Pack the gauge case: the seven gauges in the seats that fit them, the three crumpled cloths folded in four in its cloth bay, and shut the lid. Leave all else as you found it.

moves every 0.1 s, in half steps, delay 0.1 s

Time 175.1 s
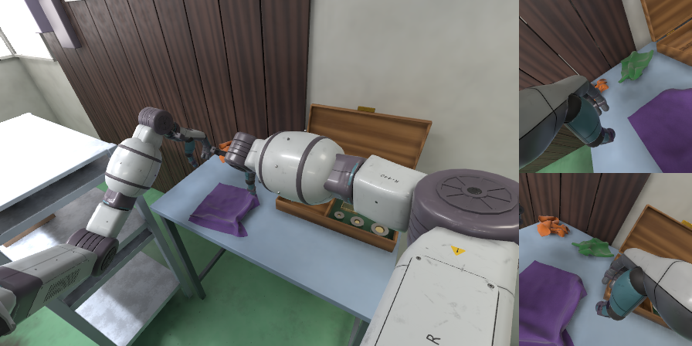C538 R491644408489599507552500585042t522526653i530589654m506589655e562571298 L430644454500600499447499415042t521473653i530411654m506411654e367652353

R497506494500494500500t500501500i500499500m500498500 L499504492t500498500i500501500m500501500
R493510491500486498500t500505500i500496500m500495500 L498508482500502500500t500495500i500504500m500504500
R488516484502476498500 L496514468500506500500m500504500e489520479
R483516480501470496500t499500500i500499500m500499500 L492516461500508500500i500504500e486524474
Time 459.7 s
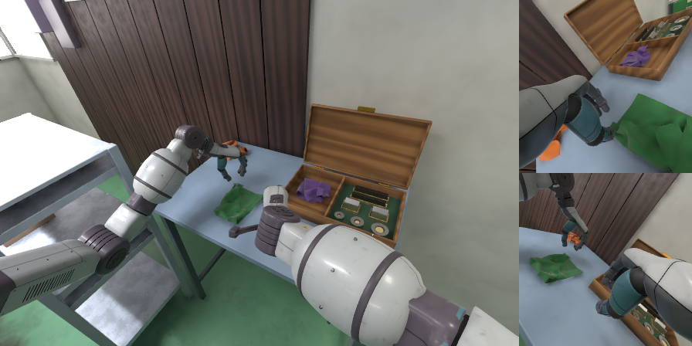C538 R504647376504593538511462592038t522528654i530587655m506587655e569585241 L464663448506600501415506447036t521471653i530414655m505414654e373655356

L503512492501468506500
L505514489499468506500
L505516489499468506500
L503518492499468506500
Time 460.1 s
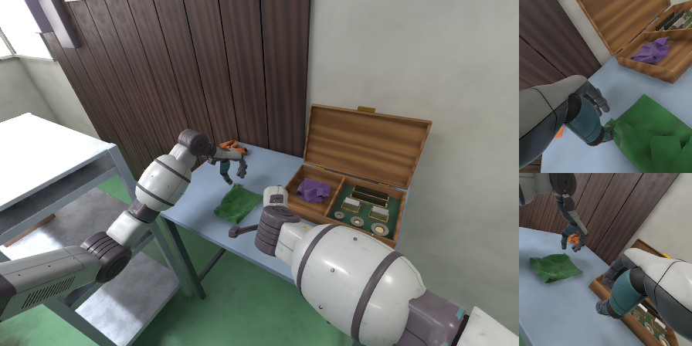C538 R504647376504593538511462592038t522528654i530587655m506587655e569585241 L465666446502600501430503429036t521471653i530414655m505414654e375659352

L501518494499468504500
L501520492496468503500
L501524492496468503500
L501520494499474504500
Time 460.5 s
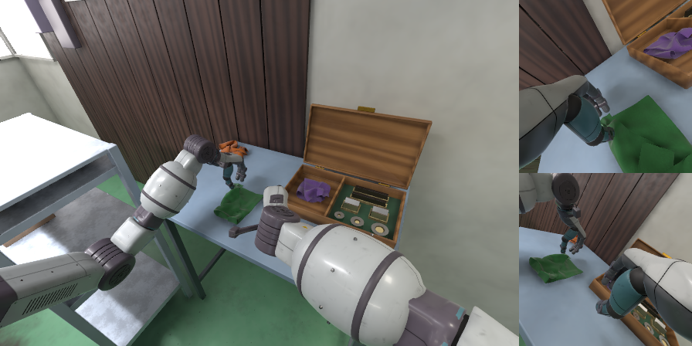C538 R504647376504593538511462592038t522528654i530587655m506587655e569585241 L465670444500600499448500415036t521471653i530414655m505414654e379662348

L501514496499482504500
L502506498498490502500
hold
hold
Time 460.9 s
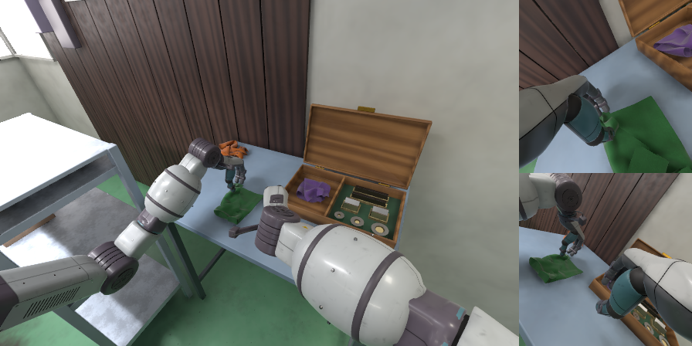C538 R504647376504593538511462592038t522528654i530587655m506587655e569585241 L465671444499600498456498410036t521471653i530414655m505414654e381662347

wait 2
L500506500
L500512500
L498518500
L498520500
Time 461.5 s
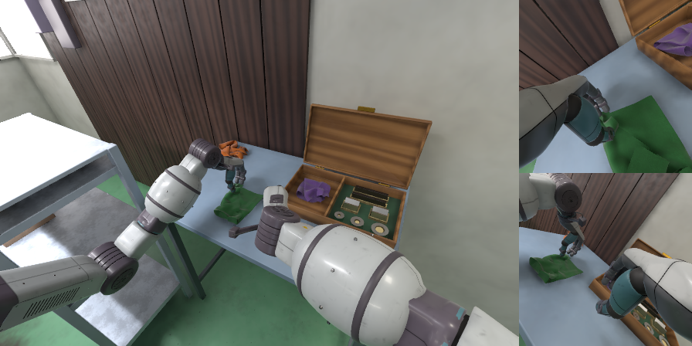C538 R504647376504593538511462592038t522528654i530587655m506587655e569585241 L465673444499600498456498410036t521471653i530414655m505414654e380663346

L500520500
L500514498
L500508498502502500500
hold
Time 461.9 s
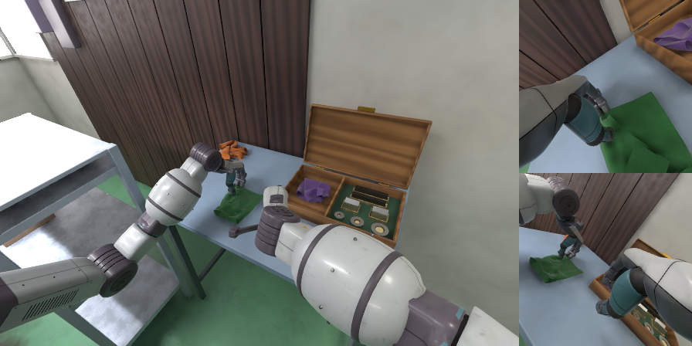C538 R504647376504593538511462592038t522528654i530587655m506587655e569585241 L465676443499600498456498410036t521471653i530414655m505414654e379664345

hold
hold
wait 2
L500502500
L500504500
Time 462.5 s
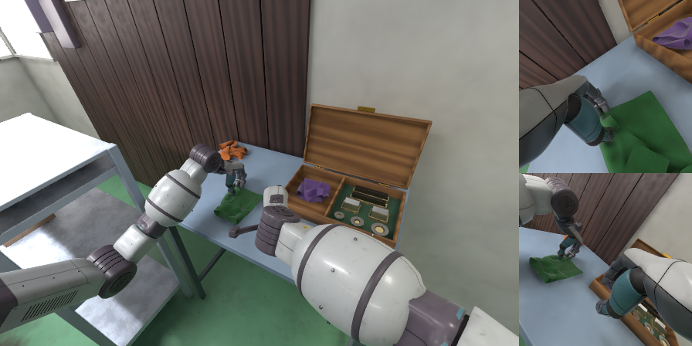C538 R504647376504593538511462592038t522528654i530587655m506587655e569585241 L465677443499600499455499411036t521471653i530414655m505414654e379664345

L500506500
hold
L500504500
hold
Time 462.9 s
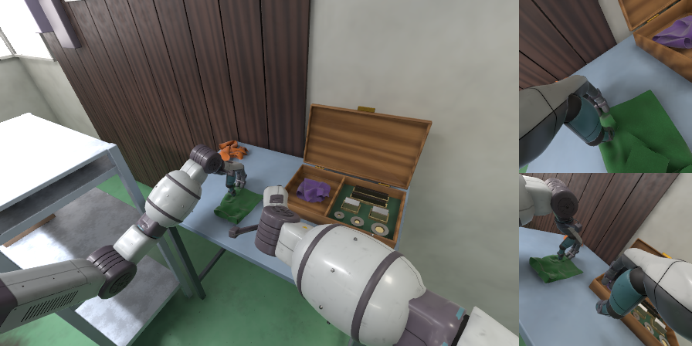C538 R504647376504593538511462592038t522528654i530587655m506587655e569585241 L465677443499600499455499411036t521471653i530414655m505414654e379664345

hold
hold
Lt500498500i500502500m500501500
L500502500t500495500i500505500m500505500
L500504500t500495500
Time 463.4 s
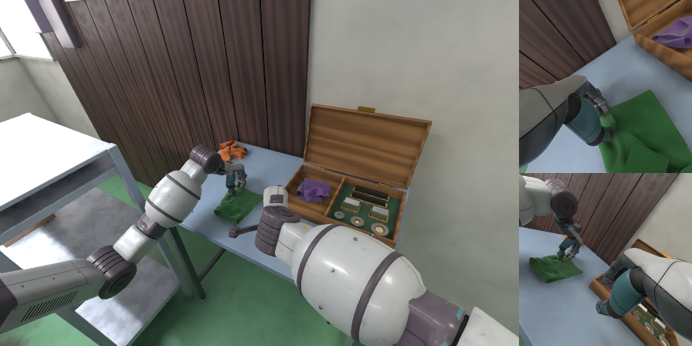C538 R504647376504593538511462592038t522528654i530587655m506587655e569585241 L465677443499600499455499411035t522470653i530415655m505414654e379665345

Lt500495500i500505500m500505500
Lt500496500i500505500m500505500
Lt500496500i500505500m500505500
Lt500495500i500506500m500505500
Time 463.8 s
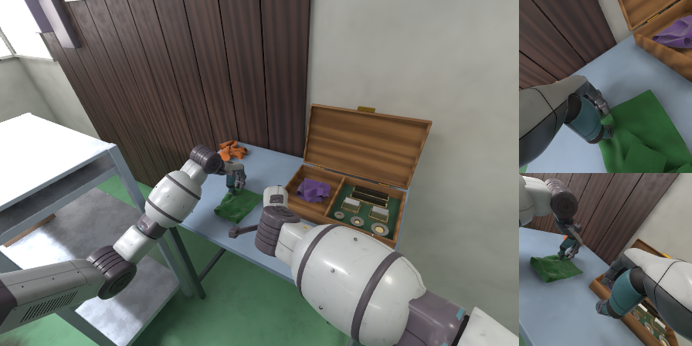C538 R504647376504593538511462592038t522528654i530587655m506587655e569585241 L465678443499600499455499411023t521465653i530421655m505421654e379665345

Lt500495500i500506500m500505500
Lt500495500i500506500m500505500
Lt500494500i500506500m500505500
Lt500494500i500506500m500505500
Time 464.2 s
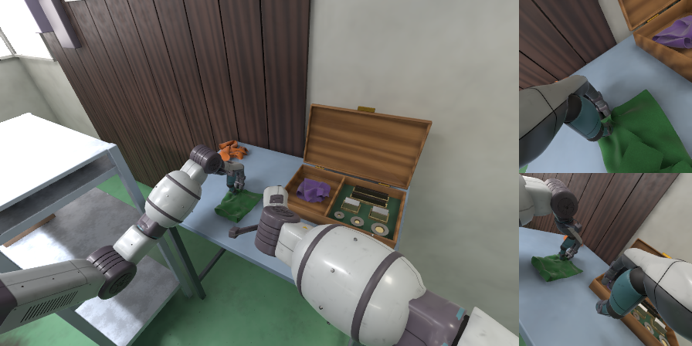C538 R504647376504593538511462592038t522528654i530587655m506587655e569585241 L465677443499600499455499411012t521460654i530428655m505427654e379665345

Lt500494500i500507500m500505500
Lt500494499i500507499m500505500
Lt500493500i500508499m500505500
Lt500497499m500506499
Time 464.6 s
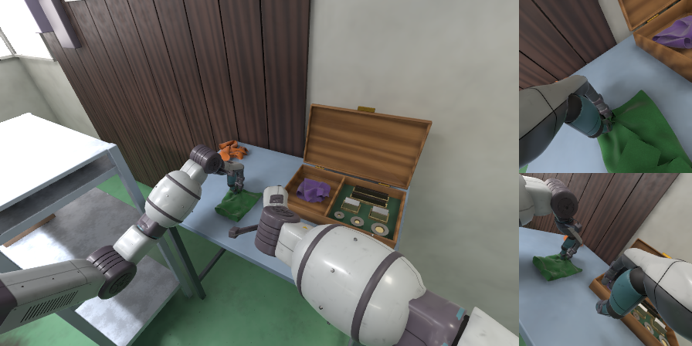C538 R504647376504593538511462592038t522528654i530587655m506587655e569585241 L465677443499600499455499411002t521456654i530435655m505432655e379665345

Lm501504499
Lt501483495i499511496m501507497
Lt503470489i498518492m501511495
Lt504460483i498524488m501514493
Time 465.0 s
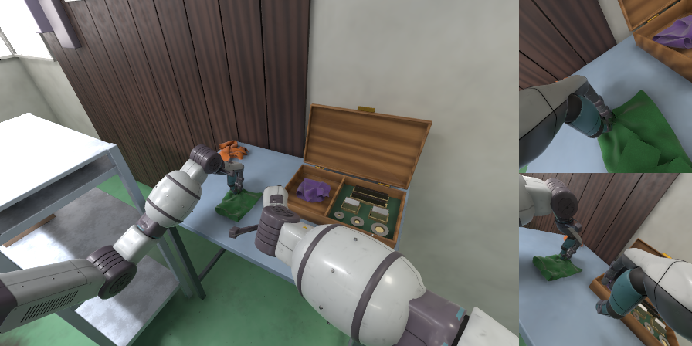C538 R504647376504593538511462592038t522528654i530587655m506587655e569585241 L465677444499600499455499411000t522456654i531437655m506433656e379665345

Li498525488
hold
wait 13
L500494502
L500484502498500500500
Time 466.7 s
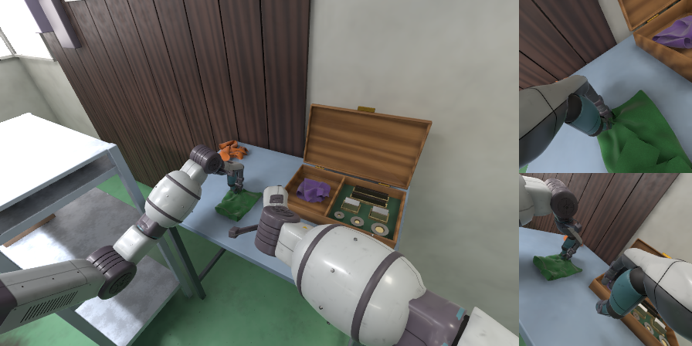C538 R504647376504593538511462592038t522528654i530587655m506587655e569585241 L465677443499600499455499411000t521453654i530435655m505437654e379665345

L502470502498498500500
L502460502
L503454504504502497500
L501452506509506493500
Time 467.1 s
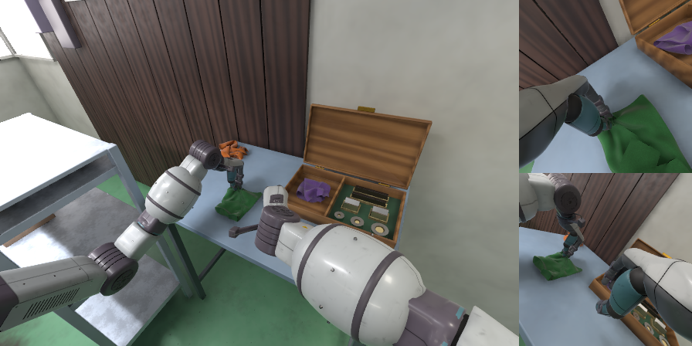C538 R504647376504593538511462592038t522528654i530587655m506587655e569585241 L465671444499600499456498410000t521452654i530435655m505437654e380662347

L499454506513506492500
L499454506513506492500
L501456508513506492500
L501456508513508492500
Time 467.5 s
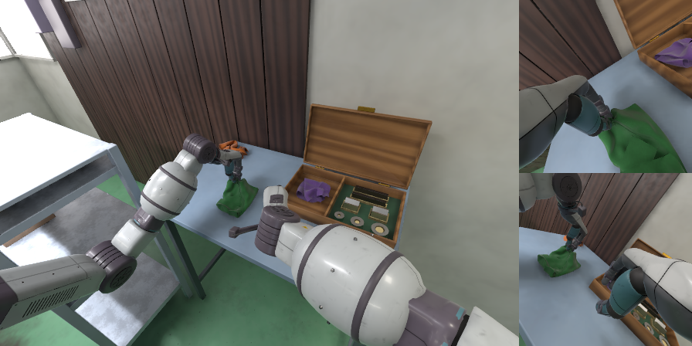C538 R504647376504593538511462592038t522528654i530587655m506587655e569585241 L465661445505600507452509413000t521452654i530435655m505437654e378662348

L501466506511506494500
L499474504507504495500
L498488502504502497500
hold
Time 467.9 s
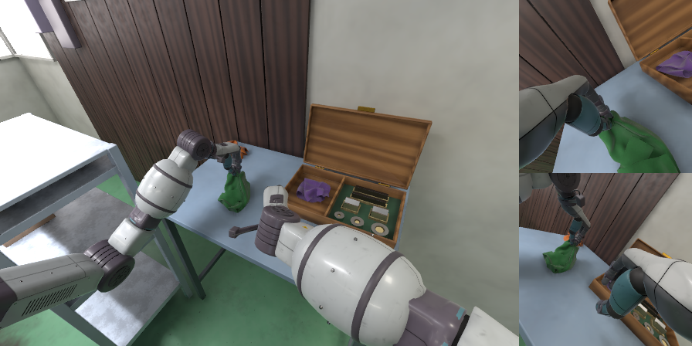C538 R504647376504593538511462592038t522528654i530587655m506587655e569585241 L466654447509599514449516416000t521452654i530435656m505437654e377662348

L502500500
hold
hold
hold
L500486500502500498500
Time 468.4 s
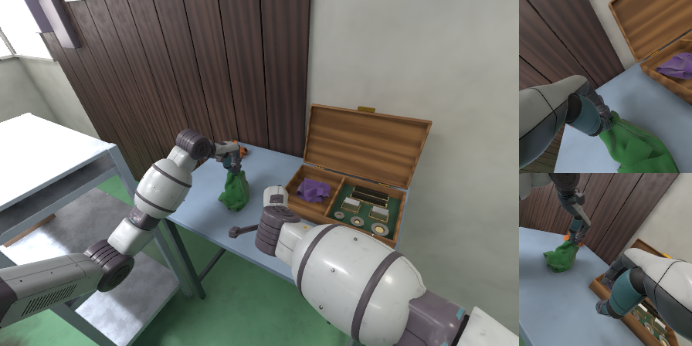C538 R504647376504593538511462592038t522528654i530587655m506587655e569585241 L466654447509599514449517416000t521452654i530435656m505437654e377662348

L500470502504500497500
L503448504507500495500
L503438504509500495500
L503430504509500495500
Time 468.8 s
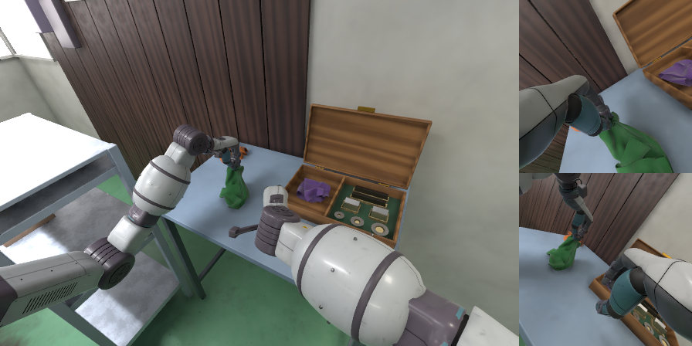C538 R504647376504593538511462592038t522528654i530587655m506587655e569585241 L466647448512598518449521417000t521452654i530435656m505437654e377661350

L505430503509500495500
L505430505509500495500
L507432507509500495500
L510430513507500495500
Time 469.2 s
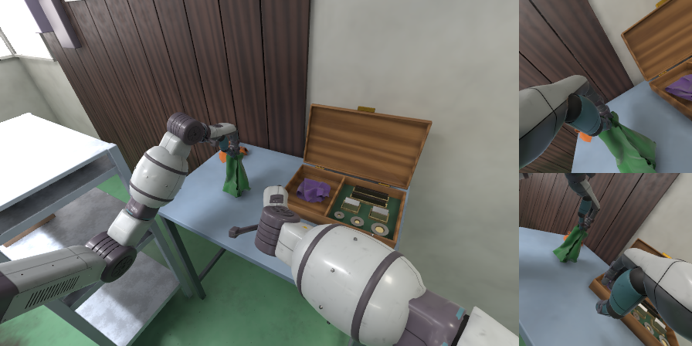C538 R504647376504593538511462592038t522528654i530587655m506587655e569585241 L468630449516596525450530418000t521452654i530435656m505437654e379656354

L512432516505500495500
L513434518504500497500
L515434520506500497500
L515432522506500497500
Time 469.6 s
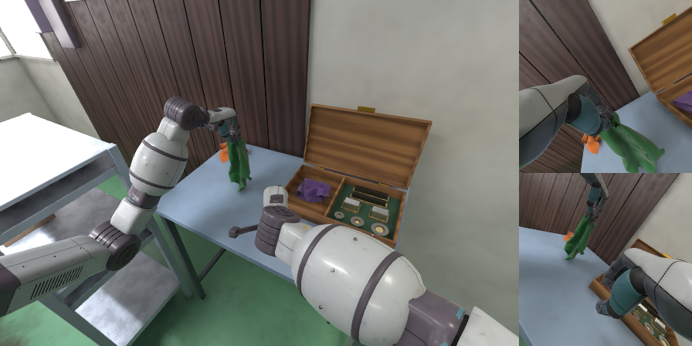C538 R504647376504593538511462592038t522528654i530587655m506587655e569585241 L470616453518594529451534420000t521452654i530435656m505437654e384649359

L515436520506500497500
L512446516
L510462513504500497500
L505480507
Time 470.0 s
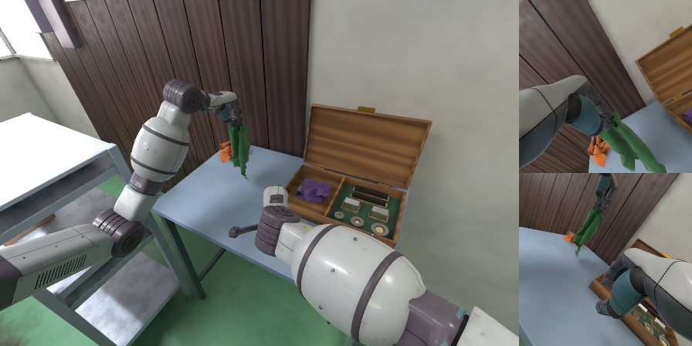C538 R504647376504593538511462592038t522528654i530587655m506587655e569585241 L473606457519593531451536420000t521452654i530435656m505437654e387643363

hold
hold
hold
hold
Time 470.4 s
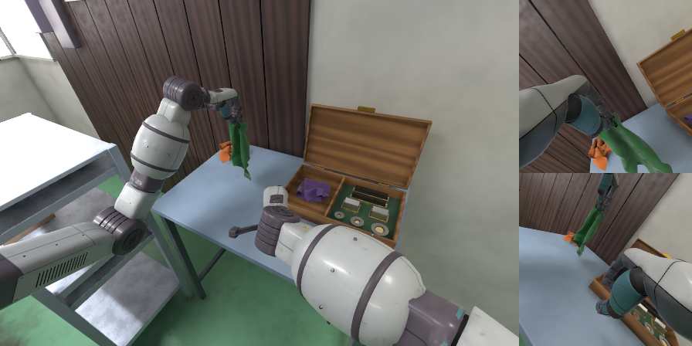C538 R504647376504593538511462592038t522528654i530587655m506587655e569585241 L473604457520593532452537421000t521452654i530435656m505437654e388641363

hold
hold
hold
hold
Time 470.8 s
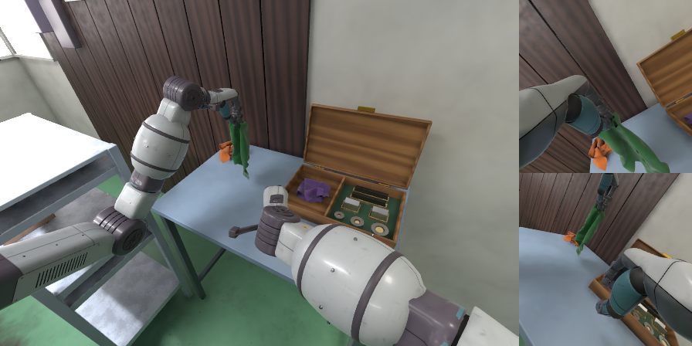C538 R504647376504593538511462592038t522528654i530587655m506587655e569585241 L473604457520593532452537421000t521452654i530435656m505437654e388641363

hold
hold
hold
hold
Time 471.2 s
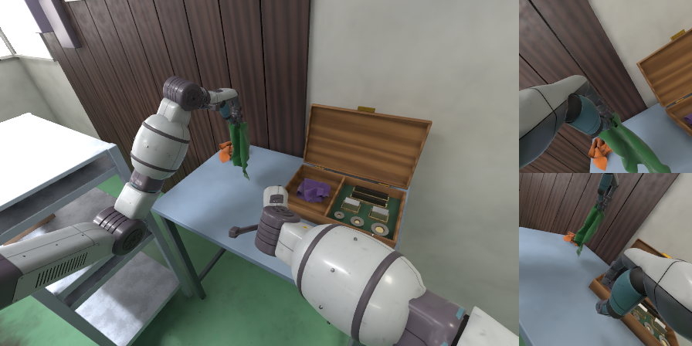C538 R504647376504593538511462592038t522528654i530587655m506587655e569585241 L473604457520593532452537421000t521452654i530435656m505437654e388641363

hold
hold
hold
hold
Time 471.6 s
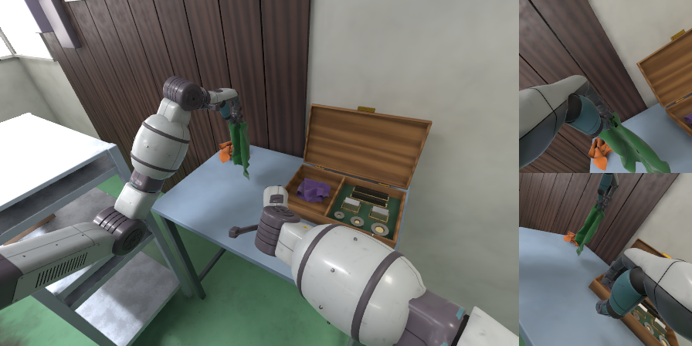C538 R504647376504593538511462592038t522528654i530587655m506587655e569585241 L473605457520593532452537421000t521452654i530435656m505437654e388641363

hold
hold
hold
hold
